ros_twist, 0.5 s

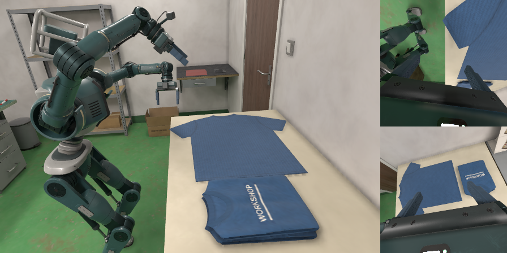R 534 -123 1309, 71 0 -71, -1 -100 0, 110. L 424 275 993, -4 -41 -91, 97 -22 5, 110. Base. Camera 523 -1032 1467, 2 90 -44, 100 -5 -6

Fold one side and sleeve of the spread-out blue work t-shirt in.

right_twist: {linear: {x: 0.000, y: 0.000, z: 0.000}, angular: {x: 0.00, y: 0.00, z: 0.00}}
right_gripper: {position: 0.110}
left_twist: {linear: {x: 0.036, y: -0.023, z: -0.020}, angular: {x: 0.41, y: 0.06, z: 0.17}}
left_gripper: {position: 0.110}
cmd_vel: {linear: {x: 0.000, y: 0.000}, angular: {z: 0.000}}
